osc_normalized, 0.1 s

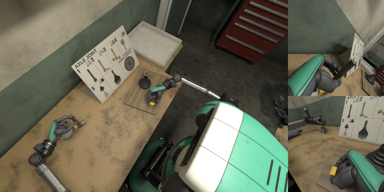R 366 -211 37, -31 63 -72, 90 44 0, 13, tips 15 28 125, 15 67 125, 7 44 73, -10 40 66, -22 39 59. L 608 180 102, -26 -92 -29, -96 28 -5, 12, tips 15 -32 124, 23 -59 125, 6 -59 125, -10 -43 56, -22 -42 51. Base. Camera 225 170 867, 23 -41 -88, -77 -63 9

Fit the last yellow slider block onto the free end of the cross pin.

[0.000, 0.000, 0.000, 0.000, 0.000, 0.000, 1.00, -0.001, 0.008, -0.009, 0.000, 0.000, 0.000, 0.000, 0.001, -0.008, 0.000, 0.000, 0.000, 0.000, 0.000, 0.000, 0.000, 0.000, 0.000, 0.000, 0.000, 0.000, 1.00, 0.000, 0.000, 0.000, 0.000, 0.000, 0.000, 0.000, 0.000, 0.000, 0.000, 0.000, 0.000, 0.000, 0.000, 0.000, 0.000, 0.000, 0.000]
